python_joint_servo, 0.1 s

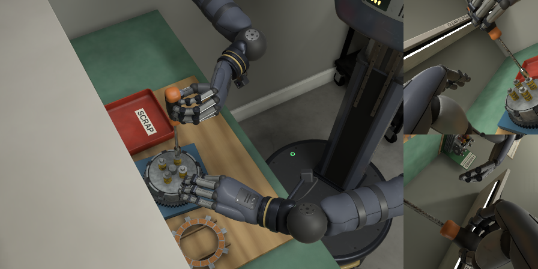R joints 45 59 -79 131 -33 -72 6, 531 -242 288, 80 -60 -8, 60 80 -3, 27, tips 15 28 124, 21 69 125, 4 70 125, -12 70 122, -28 68 110. L joints 45 10 -46 63 103 -45 -71, 610 -91 184, 15 -60 -78, -19 76 -62, 96, tips 15 12 123, 21 -106 124, 4 -106 125, -13 -107 122, -28 -104 102. Torso joints 858. Base. Camera 999 203 1117, -44 -36 -82, -63 78 0
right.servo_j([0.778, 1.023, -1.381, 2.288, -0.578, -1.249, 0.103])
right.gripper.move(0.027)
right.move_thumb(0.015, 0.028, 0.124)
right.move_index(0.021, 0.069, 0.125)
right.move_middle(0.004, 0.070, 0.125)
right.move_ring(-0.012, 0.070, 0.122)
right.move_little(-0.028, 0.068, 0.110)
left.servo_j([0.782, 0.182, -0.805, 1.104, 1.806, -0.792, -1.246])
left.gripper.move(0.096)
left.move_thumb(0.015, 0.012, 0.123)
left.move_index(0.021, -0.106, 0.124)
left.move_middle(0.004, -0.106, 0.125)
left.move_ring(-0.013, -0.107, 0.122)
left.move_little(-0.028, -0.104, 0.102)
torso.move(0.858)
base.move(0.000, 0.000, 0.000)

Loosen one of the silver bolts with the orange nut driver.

right.servo_j([0.774, 1.025, -1.382, 2.287, -0.584, -1.248, 0.108])
right.gripper.move(0.012)
right.move_thumb(0.014, 0.046, 0.119)
right.move_index(0.020, 0.059, 0.123)
right.move_middle(0.004, 0.065, 0.123)
right.move_ring(-0.012, 0.067, 0.121)
right.move_little(-0.028, 0.069, 0.109)
